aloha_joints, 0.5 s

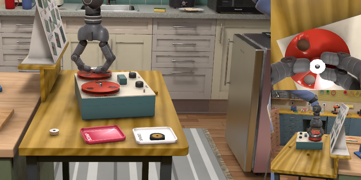R joints 128 18 -129 98 -60 32 -17, 794 -81 100, 0 0 -100, -100 -4 0, 15, tips 0 -20 158, 15 17 160, -15 17 160. Torso joints 549. Base. Camera 355 1443 512, 18 -94 -29, -98 -19 2
[2.235, 0.322, -2.258, 1.716, -1.046, 0.554, -0.291, 0.10, 0.000, -0.020, 0.158, 0.015, 0.017, 0.160, -0.015, 0.017, 0.160, 0.549, 0.000, 0.000, 0.000]

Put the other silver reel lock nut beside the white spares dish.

[2.319, 0.251, -2.406, 1.736, -0.868, 0.615, -1.267, 0.00, 0.000, -0.017, 0.157, 0.015, 0.013, 0.158, -0.015, 0.014, 0.158, 0.549, 0.000, 0.000, 0.000]
